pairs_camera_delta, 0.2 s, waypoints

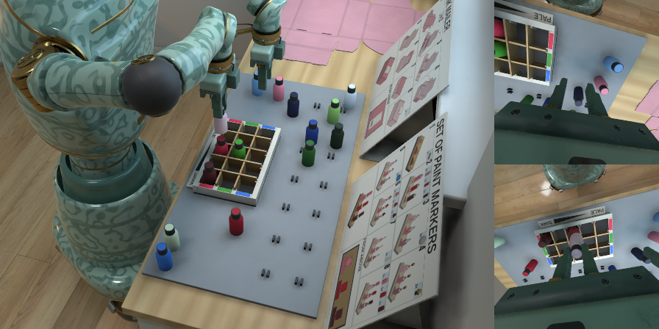R -62 -127 1227, 1 68 73, 27 -70 66, 20. L 45 -214 1360, 0 69 73, 28 -70 66, 36. Base. Camera 983, -1 -68 -74

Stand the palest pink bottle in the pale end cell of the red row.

R: position x=+14 y=-35 z=+38 rotation rx=+0.4 ry=+0.2 rz=-0.3 grip=-4 | L: position x=+25 y=-29 z=+27 rotation rx=+0.3 ry=+0.4 rz=-0.4 | base forward=+0 left=+0 turn_left=+0.0
